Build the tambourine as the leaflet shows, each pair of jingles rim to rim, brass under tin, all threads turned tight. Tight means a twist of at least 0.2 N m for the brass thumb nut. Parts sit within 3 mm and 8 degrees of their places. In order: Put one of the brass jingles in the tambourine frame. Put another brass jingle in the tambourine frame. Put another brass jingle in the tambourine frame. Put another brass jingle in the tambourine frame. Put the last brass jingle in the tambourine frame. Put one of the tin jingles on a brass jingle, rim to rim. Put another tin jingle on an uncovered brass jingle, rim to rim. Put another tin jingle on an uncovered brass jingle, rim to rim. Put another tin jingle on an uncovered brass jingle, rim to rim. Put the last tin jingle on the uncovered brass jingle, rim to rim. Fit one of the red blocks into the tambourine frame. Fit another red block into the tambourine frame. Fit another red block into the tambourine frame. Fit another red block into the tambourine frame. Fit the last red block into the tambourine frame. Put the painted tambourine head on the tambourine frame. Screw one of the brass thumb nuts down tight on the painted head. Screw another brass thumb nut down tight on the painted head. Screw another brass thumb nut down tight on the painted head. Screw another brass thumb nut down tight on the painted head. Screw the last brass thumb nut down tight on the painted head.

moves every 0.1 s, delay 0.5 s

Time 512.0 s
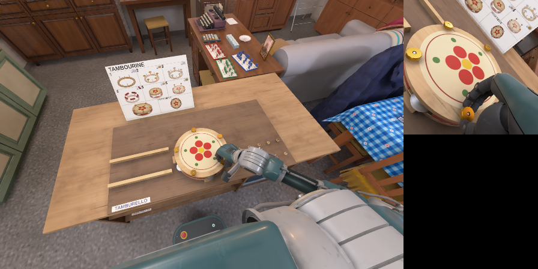C558 R522661314500600501460500591018t515530624i524563625m506563625r490543556l478542551e599609244

R498500500500541499500m499491496e455515516
R499500500500524499500
hold
hold
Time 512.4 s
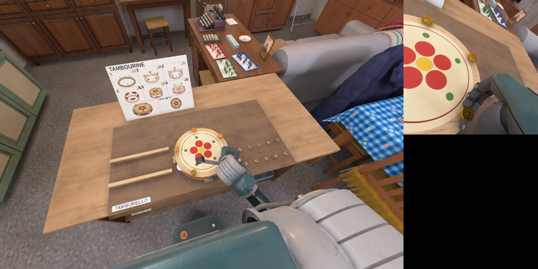C558 R522661314500600501535499594017t516531624i524563625m507563625r490543556l478542551e574627230

Rt502515495m500492497
R498500500499497500500t501506499i500498500m500497499
R498499499499492500500t500499500i500501500m500501500
R498499499500485500500m500501500
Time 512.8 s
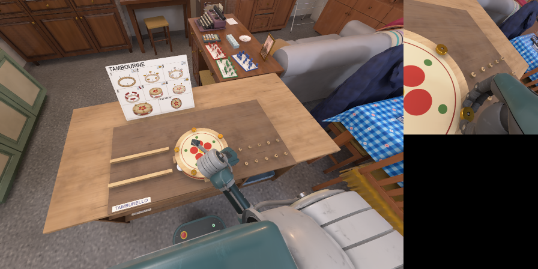C558 R523661314501600501576499565017t515531624i524562625m506563625r490543556l478542551e552635232

R498500499500474500500t500499500i500502500m500502500
R498500498500463500500t500498500i500502500m500502500e555483500
R499499498500450500500t499497500i500504500m500504500
R500499498500442500500m500503500
R501499499500437500500t500498500r500499501l500499501e591442530
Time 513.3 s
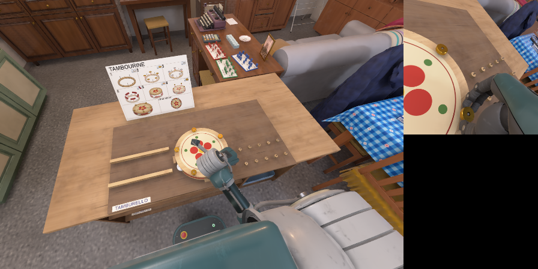C558 R522661314501600500573499568019t515529624i524563625m506564625r490543556l478542551e553635233

R500498500500437501500i500501500m500501500r500499502l500499504
R499498501499436501500i500501500r500498506l500499503
R497498501499438501500t500499500r500499504l501499506
R498498501499446501500l501499504
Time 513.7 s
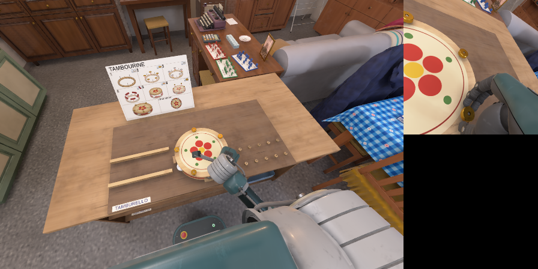C558 R522661314502600501534499594025t515527624i524566625m506567625r490543556l478542551e572629233

R498498500500455501500r500498503l501499504
R498498499500459501500r500498503l500500502
R499499498499459501500r500499503l500500501
R500499499499459500500
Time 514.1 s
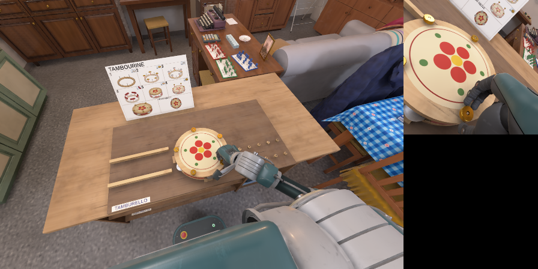C558 R522661314502600501442500581029t515525624i524568625m506569625r490541560l478540555e607597256

R499499499499457501500r500501501
R499500499499450501500r500501501
R499500499499443501500
R499500499500438500500
